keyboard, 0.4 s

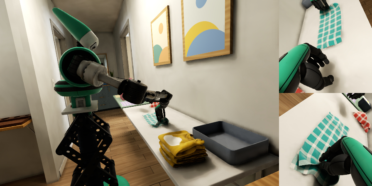R 115 368 959, 1 100 -2, -30 2 95, 0, tips 14 42 124, 22 52 126, 3 48 125, -13 47 122, -28 49 110. L -30 310 1331, -1 100 0, -62 -1 79, 30, tips 15 -24 124, 21 -69 125, 4 -70 125, -12 -70 121, -28 -71 110. Base. Camera 408, -1 16 99, 100 9 0

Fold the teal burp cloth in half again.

R> a4 r31 w14 k4 l1 L> x1
